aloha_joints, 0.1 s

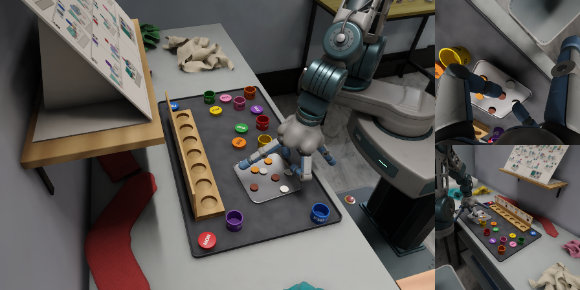R joints 46 -86 4 138 8 31 -49, 418 34 35, 16 -2 -99, 9 100 0, 31, tips 0 -25 127, 124 0 138, 0 25 127, -124 0 138. Torso joints 527. Base. Camera 746 526 650, -20 -70 -69, -96 28 -1
[0.807, -1.508, 0.072, 2.415, 0.134, 0.541, -0.857, 0.19, 0.000, -0.025, 0.127, 0.124, 0.000, 0.138, 0.000, 0.025, 0.127, -0.124, 0.000, 0.138, 0.527, 0.000, 0.000, 0.000]

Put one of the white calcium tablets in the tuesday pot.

[0.803, -1.502, 0.115, 2.430, 0.129, 0.484, -0.849, 0.19, 0.000, -0.025, 0.127, 0.123, 0.000, 0.138, 0.000, 0.025, 0.127, -0.124, 0.000, 0.138, 0.527, 0.000, 0.000, 0.000]
